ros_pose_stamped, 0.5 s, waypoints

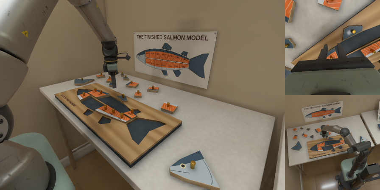R 518 330 902, 0 0 -100, -51 -86 0, 32. Base. Camera 108 -300 1172, 64 64 -42, 70 -71 -2
pose: {position: {x: 0.5183, y: 0.3297, z: 0.9023}, orientation: {x: 0.964, y: -0.265, z: 0.001, w: 0.002}}
gripper: {position: 0.0318}
base: {forward: 0.0000, left: 0.0000, turn_left: 0.000}

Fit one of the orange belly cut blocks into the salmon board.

pose: {position: {x: 0.6274, y: 0.2519, z: 0.8960}, orientation: {x: 0.962, y: -0.271, z: 0.002, w: -0.002}}
